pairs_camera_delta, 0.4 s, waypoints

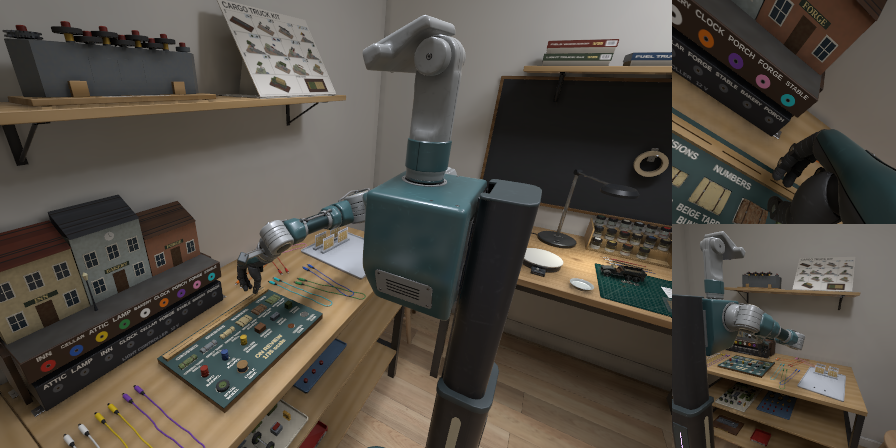R -255 193 992, -2 92 40, -81 -25 53, 17, tips 15 32 124, 23 63 126, 6 63 125, -10 40 66, -22 39 59. Base. Camera 680, 2 -91 -40

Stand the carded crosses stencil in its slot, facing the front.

position x=+49 y=-41 z=+84 rotation rx=+0.2 ry=+0.8 rz=+0.4 grip=-4 thumb thumb_x=+0 thumb_y=-1 thumb_z=+0 index index_x=+0 index_y=-1 index_z=+0 middle middle_x=+0 middle_y=-1 middle_z=+0 ring ring_x=+0 ring_y=+0 ring_z=+0 little little_x=+1 little_y=+0 little_z=+0 | base forward=+0 left=+0 turn_left=+0.0
